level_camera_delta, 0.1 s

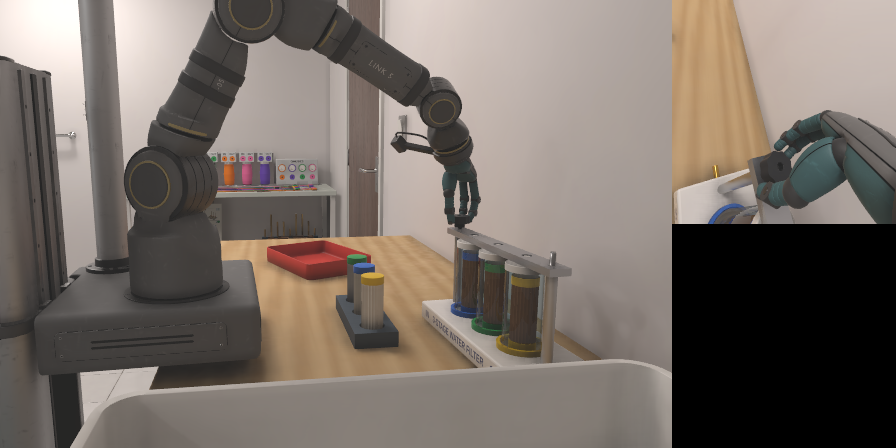R 214 140 944, -1 100 -1, 67 2 75, 38, tips 12 13 104, 20 64 106, 4 64 106. Base. Camera 328, 0 16 99, 100 0 0

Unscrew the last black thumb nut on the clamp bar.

R501499500500550499500t500501500i500500500m501501500 B500500500
